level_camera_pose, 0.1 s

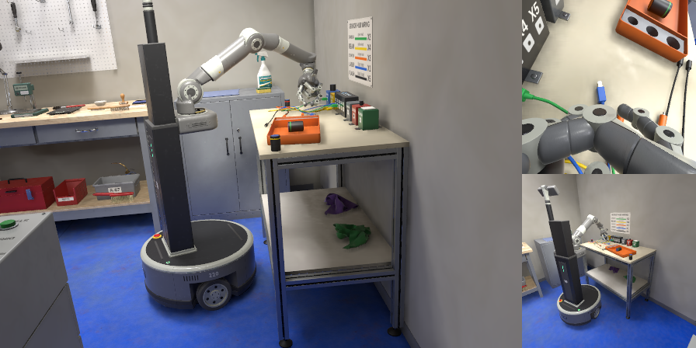R 227 351 2291, -7 75 -66, -95 -24 -18, 16, tips 0 -17 167, 30 -53 61, 0 22 178, -30 -54 60. Base. Camera 1274, -2 30 95, 100 8 0
R557588823493575434405476482016t500500500i500500500m500500500r500500500 B500500500

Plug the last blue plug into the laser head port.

R556589822492575434405475483016i500501500r500501499
